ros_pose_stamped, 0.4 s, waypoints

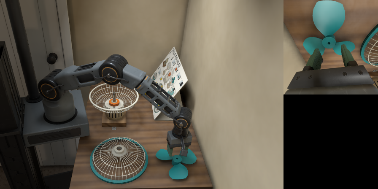R 532 -336 74, 0 0 -100, -100 10 0, 57. Base. Camera 96 -1012 901, 29 77 -56, 95 -32 5
pose: {position: {x: 0.5319, y: -0.3361, z: 0.0741}, orientation: {x: 0.671, y: -0.741, z: -0.001, w: 0.002}}
gripper: {position: 0.0569}
base: {forward: 0.0000, left: 0.0000, turn_left: 0.000}

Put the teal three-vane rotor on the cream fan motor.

pose: {position: {x: 0.5351, y: -0.3468, z: 0.0400}, orientation: {x: 0.671, y: -0.741, z: -0.001, w: 0.002}}
